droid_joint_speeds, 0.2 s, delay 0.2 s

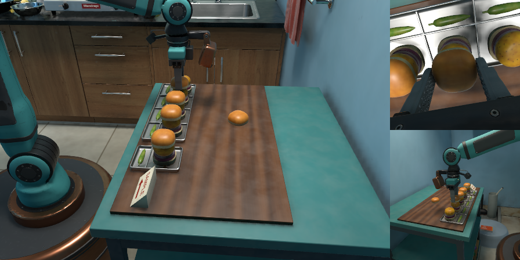R joints -14 -7 114 0 73 12, 557 127 93, 0 0 -100, -5 100 0, 56. Base. Camera 712 -794 518, -10 83 -55, 99 11 -1

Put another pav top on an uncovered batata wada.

[0.00, 0.00, 0.00, 0.00, 0.00, 0.00, 0.52, 0.000, 0.000, 0.00]
